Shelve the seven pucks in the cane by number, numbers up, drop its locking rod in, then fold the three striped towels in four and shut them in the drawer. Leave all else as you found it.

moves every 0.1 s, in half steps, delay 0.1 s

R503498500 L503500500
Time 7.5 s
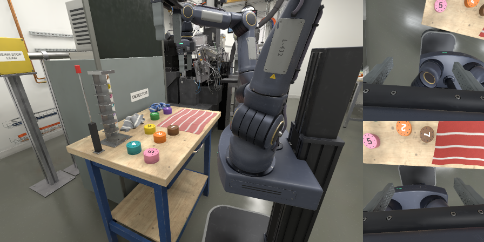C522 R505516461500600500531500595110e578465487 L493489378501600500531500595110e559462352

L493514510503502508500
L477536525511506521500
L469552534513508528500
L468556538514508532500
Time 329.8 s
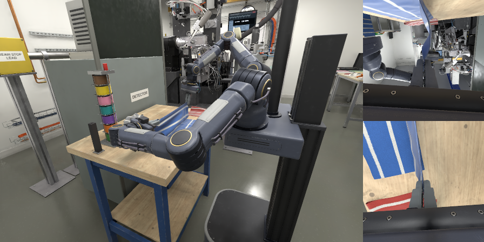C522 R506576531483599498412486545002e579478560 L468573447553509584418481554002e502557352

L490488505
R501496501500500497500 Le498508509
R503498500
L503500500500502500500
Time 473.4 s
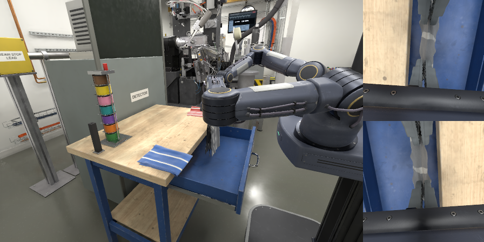C522 R545585474480596482411489544003e616502528 L536585456501596527589511456004e525531363

R494546503503502503500 L493546502502500504500
R500544500503500503500 L499544499502500504500
R507540498502500504500 L504542496502500504500
R514536494502500504500 L514536491502500504500
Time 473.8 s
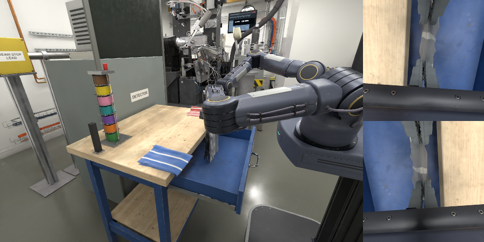C522 R544595474478596484411486544003e613507528 L535596457499596528589514456004e526536363

R522530491 L522528488502500504500
R526526489503500503500e502512504 L526526486e504522490
R528524487502500504500 L526526486500500503500
R531526487 L528526485500500503500
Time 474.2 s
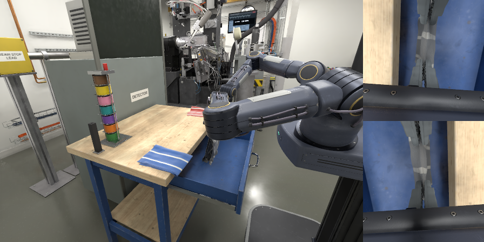C522 R548602472475596485411484543003e613509528 L540602454497596529588516456004e527540361

R531526487501502501500 L529524483500500503500
R529526486503502503500 L529526483500500503500
R532526486 L530528485501500501500e507524493
R532526486501500501500 L530526485501500501500e507526490
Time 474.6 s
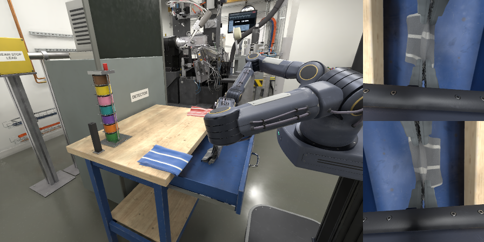C522 R554608469473595486412482544003e613512529 L546608451495595529588518456004e528543359

R533526484 L532526483e507522493
R533526484501500501500 L530528482500500503500e507520495
R532528486 L532528483e507520495
R532528486501500501500 L532528483e507522495
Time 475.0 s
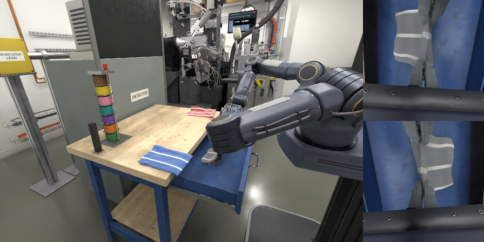C522 R561615466472595487412481543003e613517529 L552615448494595530588519457004e529549357

R532526486 L529526483500500503500e508522494
R528524487501500501500 L528524485
R524520489 L523520486
R524518489 L522518488
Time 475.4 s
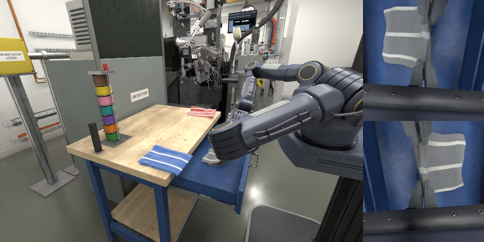C522 R567620463471595487412479543003e614524530 L558620445493595531588521457004e531553356

R522518491 L521518489
R522518491 L519518488
R521516492 L518516489
L512510492
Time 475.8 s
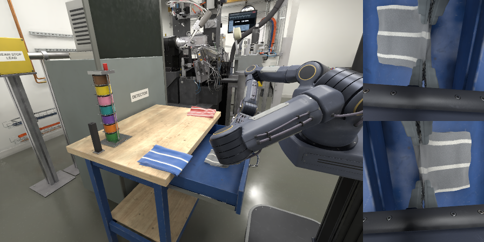C522 R571625460471595487412479543003e615530531 L563624443493595531588521457004e532556356

R506502500
hold
hold
hold
R488484508 L487484505
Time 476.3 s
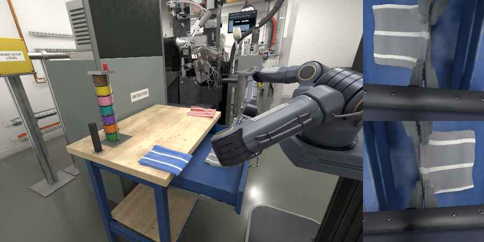C522 R573625460471595487412480543003e615532531 L564625442493595531588521457004e533558356

R474470514 L474470511e492482503
R468464517 L468464514
R470464515e499460499 L468464514e494486503
R468462517 L465462514500500500500e489468506
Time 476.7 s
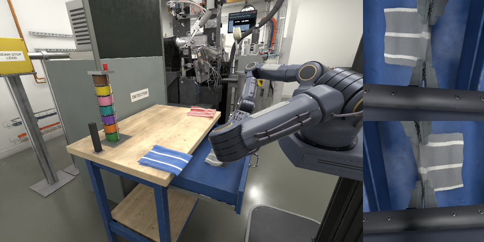C522 R566619463472595487412480543003e614523530 L558619445493595531588520457004e531554356

R468462517499500499500 L468462514e488464508
R468460517 L467460516499500499500
R467458518 L465460514
R465458517500500497500 L465460514499500499500
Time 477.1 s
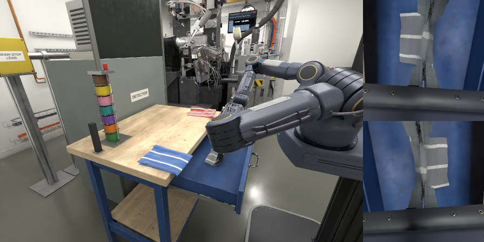C522 R560612466472595486412481543003e614516530 L551612449494595530588519456004e529548357

R465460517 L465460514
R465460517 L464460516499500499500e495480509
R465460517500500500500 L465460517
R468462517 L467464516
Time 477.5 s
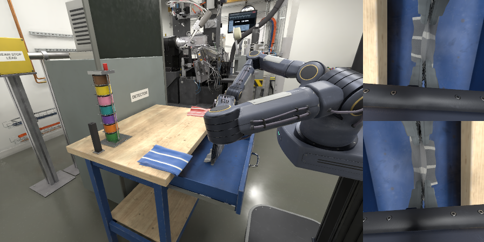C522 R552603470474595486412482543003e613507528 L543603453496595530588517456004e527541359

R468464517e501492499 L468466514
R468466517 L468466514
R468468517 L467468516
R470474515 L468476514
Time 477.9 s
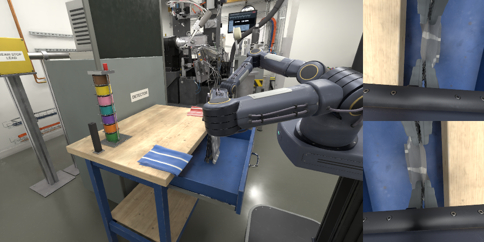C522 R545597473474595486412482543003e614506528 L537597456496595529588518456004e526537361

R472484515 L469484513500500503500e499498510
R477498514503502503500 L475496510502500504500e500506508
R482508511503500506500 L479508508503500506500
R490506505
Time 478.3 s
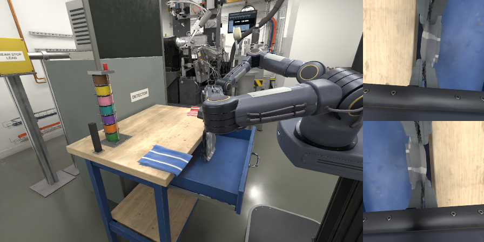C522 R539595476473595487412481543003e612505527 L531595459494595530588519456004e526536363

hold
hold
hold
hold
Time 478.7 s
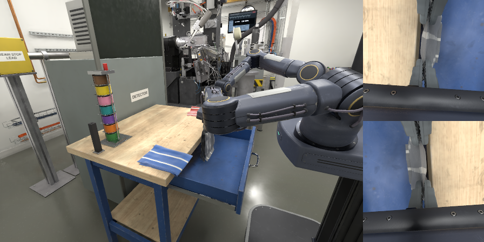C522 R538595477472595487412480543003e612506527 L530595459493595531588520456004e526537363

hold
hold
hold
hold
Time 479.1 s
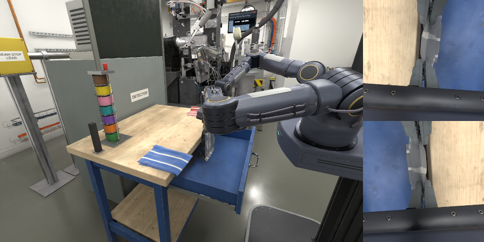C522 R538595477472595487412480543003e612506527 L530595459493595531588520456004e526537363

hold
hold
hold
hold
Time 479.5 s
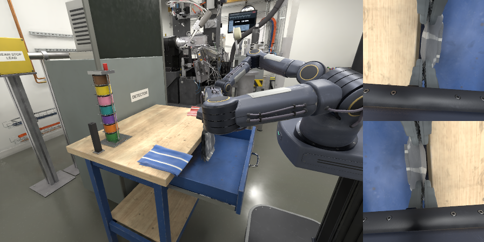C522 R538595477472595487412480543003e612506527 L530595459493595531588520456004e526537363

hold
hold
hold
hold
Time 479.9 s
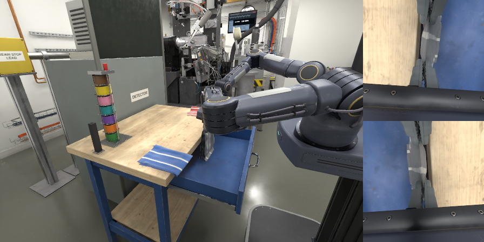C522 R538595477472595487412480543003e612506527 L530595459493595531588520456004e526537363

hold
hold
hold
hold
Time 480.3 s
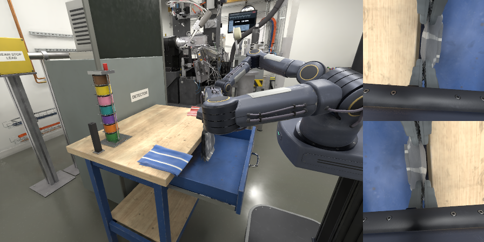C522 R538595477472595487412480543003e612506527 L530595459493595531588520456004e526537363

hold
hold
hold
hold
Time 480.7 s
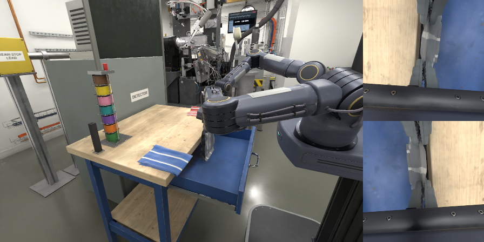C522 R538595477472595487412480543003e612506527 L530595459493595531588520456004e526537363

R506482500 L503482497
R508466497500502497500 L506466497499500499500
R508458497 L508458494497500497500
R508458497500500497500 L508458494e499482504
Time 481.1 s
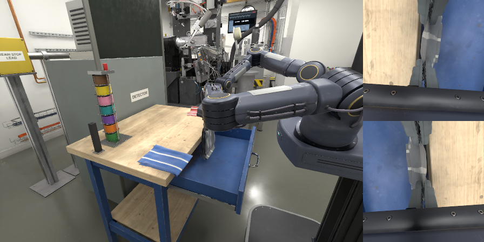C522 R539591476472595487412481544003e613504527 L530591459494595531588519456004e526534363

R510458495e511484502 L507458495499500499500
R508462497500500497500e511488502 L507462495497500497500
R507476498e506492500 L506476497
Re501496499 L503490497
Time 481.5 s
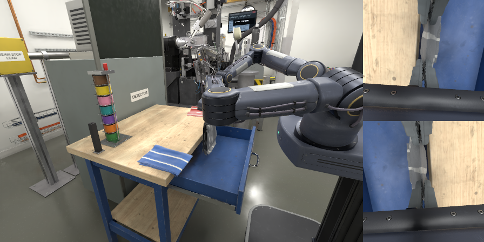C522 R540583476474596486412482544003e615500527 L532583458496596529588517456004e525530363

hold
R501498499500500500500
hold
hold
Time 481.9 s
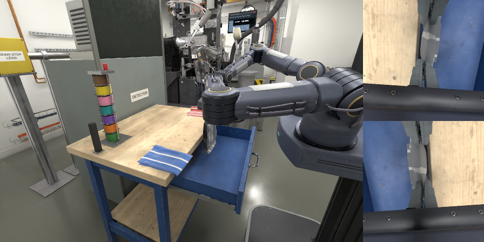C522 R541582476474596486412483543003e616499527 L532582458496596529588517456004e525530363

hold
hold
hold
hold
